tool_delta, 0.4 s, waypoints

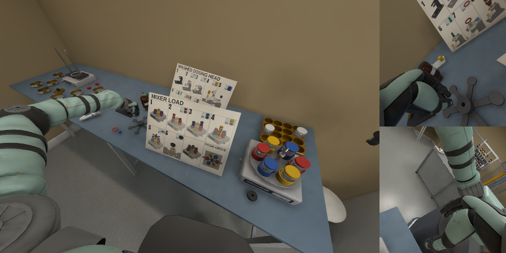R 342 202 111, -2 100 2, -23 2 -97, 58, tips 13 4 105, 17 74 106, 4 75 106. L -329 501 573, 0 100 0, -23 0 -97, 3, tips 13 -30 104, 18 -44 106, 4 -47 105. Base. Head 13 42. Camera 587, -2 73 68, 100 2 0

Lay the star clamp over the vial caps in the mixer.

R500500500500500500501t500500500m500500500 L501502536500500500546t500522500i500474500m500477500
